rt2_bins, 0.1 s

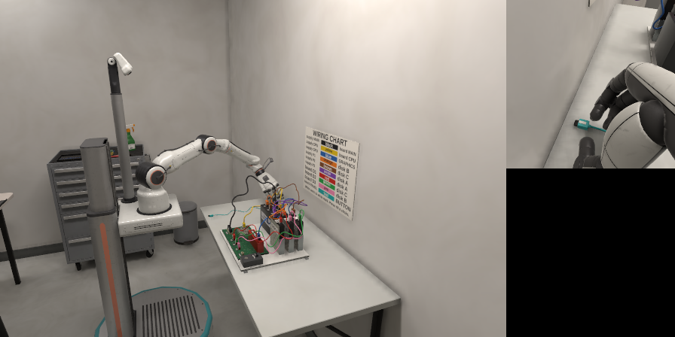R 840 177 45, 49 -2 -87, -5 -100 0, 15, tips 24 41 155, 24 93 157, 9 62 105, -14 57 94, -30 55 85. Base. Camera 46 -1537 814, 32 90 -29, 94 -34 -1

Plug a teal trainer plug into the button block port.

0 129 125 127 128 128 128 227 128 128 128 128 128 128 128 128 128 128 128 128 128 128 128 128 128 128
